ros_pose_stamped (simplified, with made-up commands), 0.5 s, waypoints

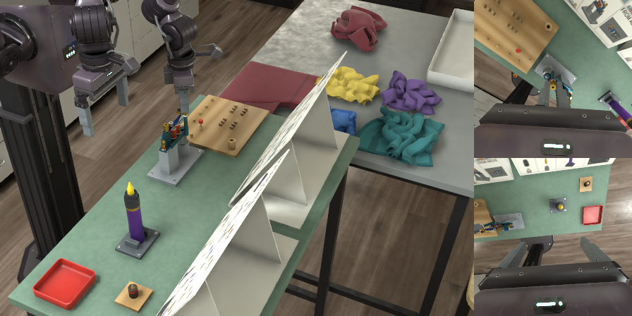R 442 -289 327, 0 0 -100, 0 -100 0, 110. L 456 -7 182, 0 1 -100, 57 -82 0, 12. Base. Camera 1134 -1083 1047, -34 69 -63, 90 44 0
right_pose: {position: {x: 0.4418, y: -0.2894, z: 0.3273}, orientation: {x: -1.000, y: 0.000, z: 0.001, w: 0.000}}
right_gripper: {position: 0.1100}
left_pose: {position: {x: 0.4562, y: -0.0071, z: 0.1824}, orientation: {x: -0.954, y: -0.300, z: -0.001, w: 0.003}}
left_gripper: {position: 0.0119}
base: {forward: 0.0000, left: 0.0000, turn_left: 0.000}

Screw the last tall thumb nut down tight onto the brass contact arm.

right_pose: {position: {x: 0.4415, y: -0.2894, z: 0.3277}, orientation: {x: -1.000, y: 0.000, z: 0.001, w: 0.000}}
left_pose: {position: {x: 0.4555, y: -0.0068, z: 0.1826}, orientation: {x: -1.000, y: -0.027, z: 0.003, w: 0.004}}
left_gripper: {position: 0.0247}
base: {forward: 0.0000, left: 0.0001, turn_left: 0.000}
